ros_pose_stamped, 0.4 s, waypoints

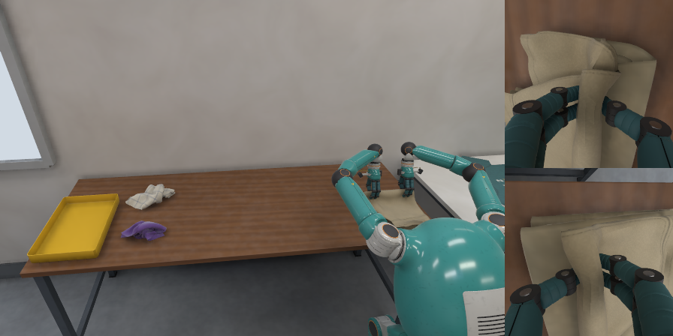R 524 -119 884, -30 2 -95, -95 3 30, 5, tips 0 -10 142, 12 12 146, -12 14 147. L 528 58 885, -30 1 -96, 95 -3 -30, 11, tips 0 16 144, 12 -12 146, -12 -12 146. Base. Camera -737 849 1877, 85 -11 -52, -13 -99 0
right_pose: {position: {x: 0.5240, y: -0.1190, z: 0.8844}, orientation: {x: 0.686, y: -0.711, z: -0.112, w: 0.105}}
right_gripper: {position: 0.0054}
right_thumb: {thumb_x: 0.0000, thumb_y: -0.0095, thumb_z: 0.1417}
right_index: {index_x: 0.0115, index_y: 0.0123, index_z: 0.1465}
right_middle: {middle_x: -0.0115, middle_y: 0.0137, middle_z: 0.1468}
left_pose: {position: {x: 0.5276, y: 0.0580, z: 0.8854}, orientation: {x: -0.709, y: -0.689, z: 0.104, w: 0.108}}
left_gripper: {position: 0.0108}
left_thumb: {thumb_x: 0.0000, thumb_y: 0.0156, thumb_z: 0.1439}
left_index: {index_x: 0.0115, index_y: -0.0124, index_z: 0.1457}
left_middle: {middle_x: -0.0115, middle_y: -0.0122, middle_z: 0.1458}
base: {forward: 0.0000, left: 0.0000, turn_left: 0.000}

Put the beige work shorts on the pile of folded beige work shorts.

right_pose: {position: {x: 0.5361, y: -0.1187, z: 0.8624}, orientation: {x: 0.681, y: -0.707, z: -0.138, w: 0.132}}
right_gripper: {position: 0.0000}
right_thumb: {thumb_x: 0.0000, thumb_y: 0.0070, thumb_z: 0.1326}
right_index: {index_x: 0.0115, index_y: -0.0077, index_z: 0.1365}
right_middle: {middle_x: -0.0115, middle_y: -0.0061, middle_z: 0.1372}
left_pose: {position: {x: 0.5417, y: 0.0581, z: 0.8634}, orientation: {x: -0.705, y: -0.684, z: 0.133, w: 0.134}}
left_gripper: {position: 0.0000}
left_thumb: {thumb_x: 0.0000, thumb_y: -0.0069, thumb_z: 0.1327}
left_index: {index_x: 0.0115, index_y: 0.0062, index_z: 0.1368}
left_middle: {middle_x: -0.0115, middle_y: 0.0065, middle_z: 0.1367}
base: {forward: 0.0000, left: -0.0001, turn_left: 0.000}
